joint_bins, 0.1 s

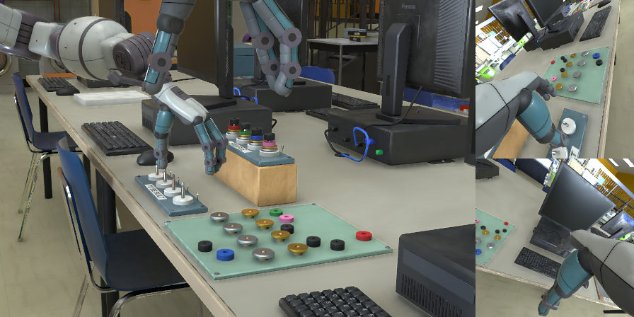R joints 83 90 -39 129 75 -72 41, 585 -420 342, 0 0 -100, 100 0 0, 119, tips 21 -14 152, 30 130 154, 6 130 155. L joints 81 65 -67 125 52 -54 29, 625 198 93, 3 -1 -100, -83 56 -3, 96, tips 22 0 153, 34 -117 155, 9 -118 154. Torso joints 406. Base. Camera 460 -1159 428, 19 95 -23, 98 -20 1

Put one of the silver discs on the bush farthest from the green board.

128 128 128 128 128 128 128 255 128 128 128 128 128 128 128 128 128 129 124 127 126 129 126 125 167 128 125 128 128 131 128 128 131 128 128 128 128 128
